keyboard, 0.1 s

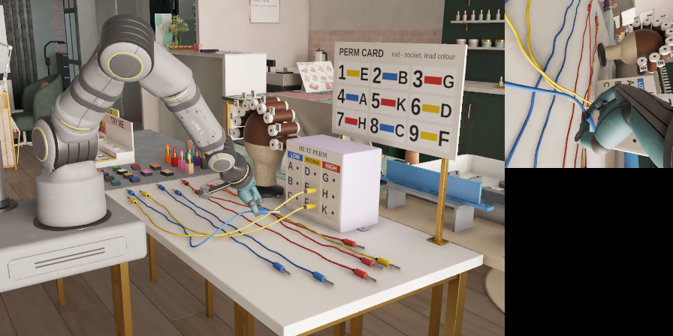R 18 415 1189, 48 88 -3, 7 -1 100, 4, tips 15 27 90, 15 49 92, 5 38 53. Base. Camera 486, 0 25 97, 100 0 0

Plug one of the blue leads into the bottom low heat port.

> d1 w17 q4 x4
